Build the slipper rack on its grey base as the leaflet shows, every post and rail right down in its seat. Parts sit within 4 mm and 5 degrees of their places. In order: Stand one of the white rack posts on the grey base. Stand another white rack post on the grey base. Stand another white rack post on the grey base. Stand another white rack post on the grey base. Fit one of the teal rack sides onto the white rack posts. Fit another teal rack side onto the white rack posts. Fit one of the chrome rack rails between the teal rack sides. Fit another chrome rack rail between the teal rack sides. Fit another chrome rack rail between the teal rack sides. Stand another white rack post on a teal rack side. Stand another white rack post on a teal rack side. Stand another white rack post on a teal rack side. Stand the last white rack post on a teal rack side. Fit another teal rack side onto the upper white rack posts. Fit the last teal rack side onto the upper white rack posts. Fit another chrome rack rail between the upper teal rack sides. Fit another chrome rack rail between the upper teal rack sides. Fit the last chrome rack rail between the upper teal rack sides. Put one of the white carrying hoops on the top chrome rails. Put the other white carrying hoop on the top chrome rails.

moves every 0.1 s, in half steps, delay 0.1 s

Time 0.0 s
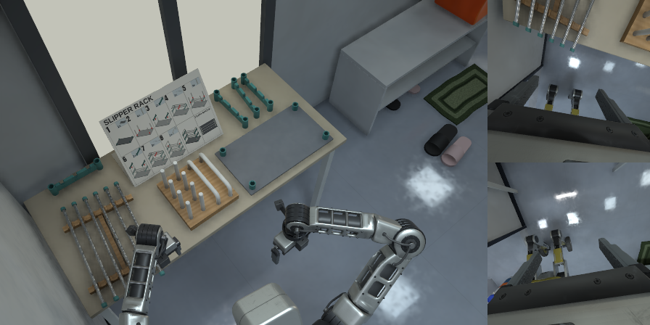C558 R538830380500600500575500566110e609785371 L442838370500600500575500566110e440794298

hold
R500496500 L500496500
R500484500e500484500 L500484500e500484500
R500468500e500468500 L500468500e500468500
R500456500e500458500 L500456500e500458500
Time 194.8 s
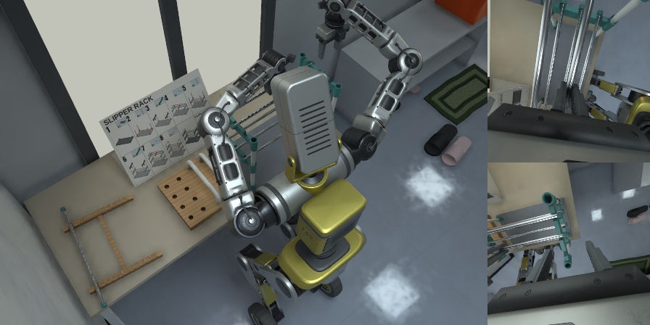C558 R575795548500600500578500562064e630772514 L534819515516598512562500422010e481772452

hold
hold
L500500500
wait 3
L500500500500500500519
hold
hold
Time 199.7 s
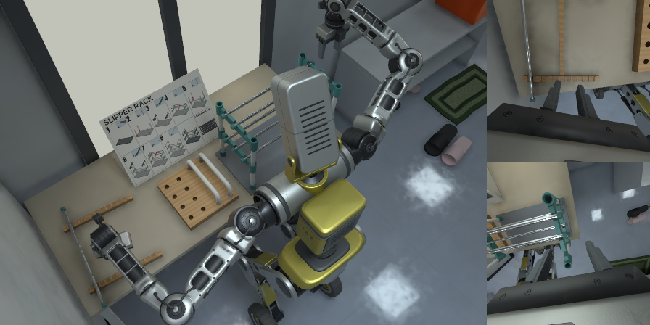C558 R575795548500600500578500562064e630772514 L401857385494598519594499535029e461812330

L425538429499480502500
L432534435499482502500e479498516
L447528447499486502500
L461518465499490502500
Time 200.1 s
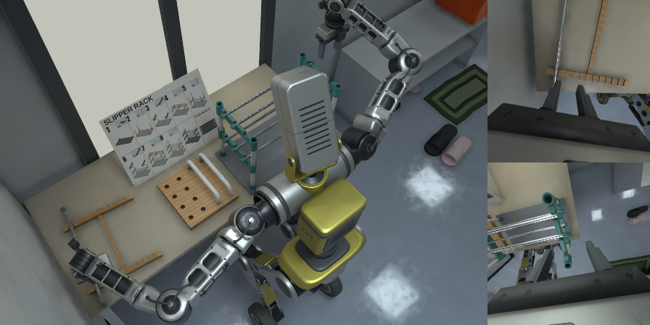C558 R575795548500600500578500562064e630772514 L386865369491598518588500548029e458811332

L480508484
hold
hold
L500498500500498500500
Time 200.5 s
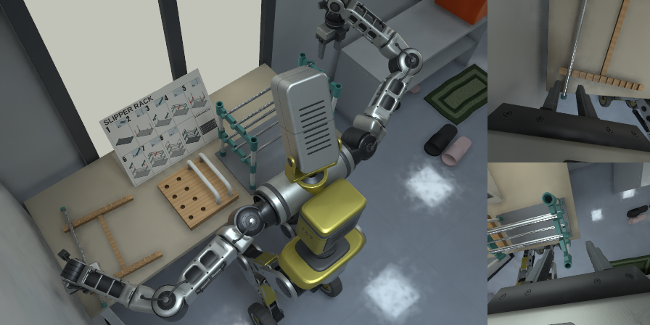C558 R575795548500600500578500562064e630772514 L381868365490598517586500551029e455810333

hold
L495504509
L483514530
L469526553
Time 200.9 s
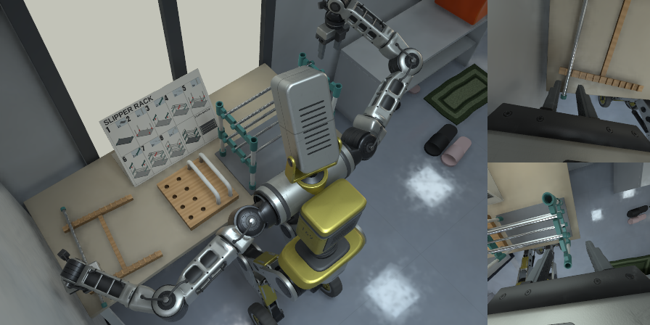C558 R575795548500600500578500562064e630772514 L381868365490598517585500552029e455810334

L456534571
L448540581
Re500502500 L446542587e434476597
L447544583e441500606
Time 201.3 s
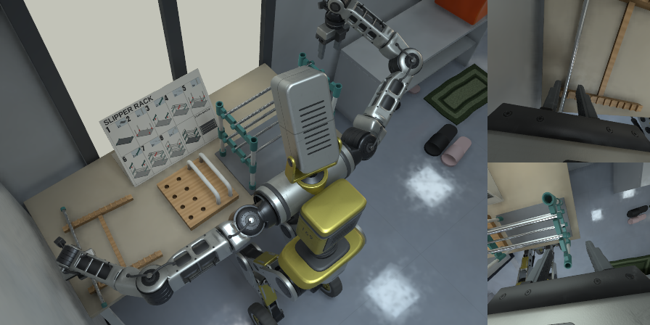C558 R575795548500600500578500562064e630772514 L373873377490598517585500552029e443803346

L454552577e453524609
L462550561
L482554532
L495544509
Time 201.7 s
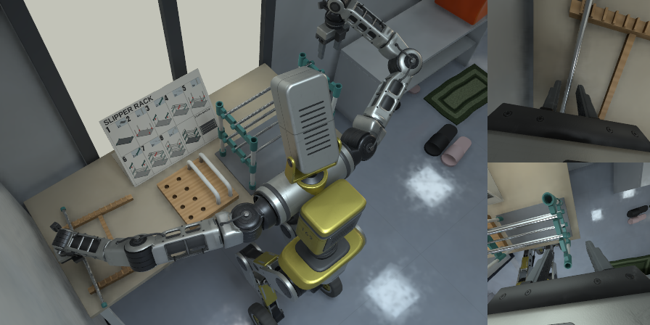C558 R575795548500600500578500562064e630772514 L362885395490598517585500552029e433806369

L500522500
hold
hold
L500500500500500500470
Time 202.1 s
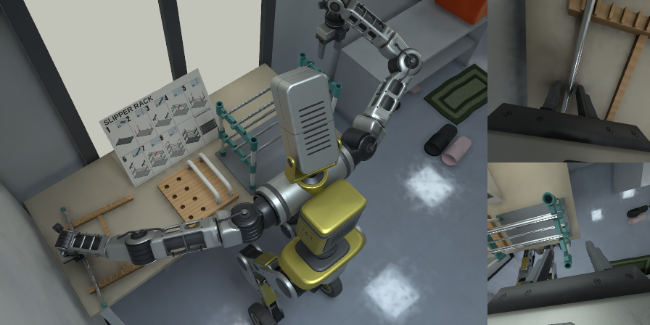C558 R575795548500600500578500562064e630772514 L362891397490598517585500552029e433810372

hold
hold
hold
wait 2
L500472500
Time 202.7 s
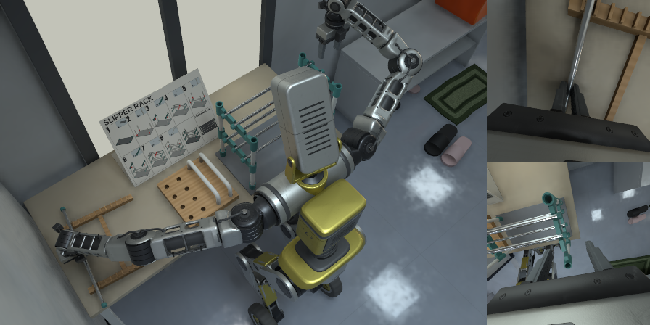C558 R575795548500600500578500562064e630772514 L362891397490598517585500552010e433810372

L505442504
L528424516500504500500
L553424531500510500500
L569430544500516500500
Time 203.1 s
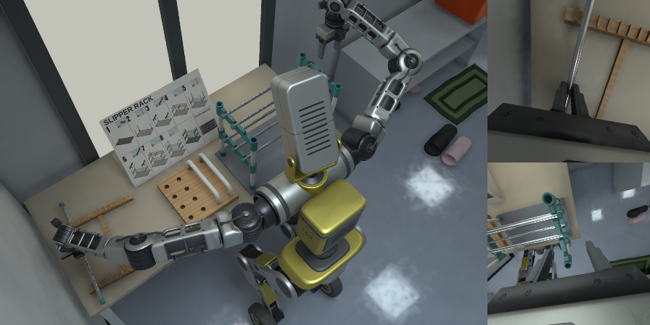C558 R575795548500600500578500562064e630772514 L364881398490598517586500551010e434804366

L578436549501520498500
L584440551501520498500
L584440551501520498500
L584440551501520498500
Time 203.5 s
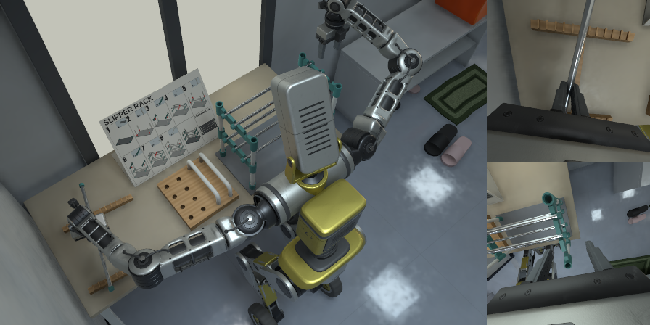C558 R575795548500600500578500562064e630772514 L380867408491598518592501540010e440801353

L582440550501520498500
L582440550499520497500
L584440551499520497500
L585442553501520498500
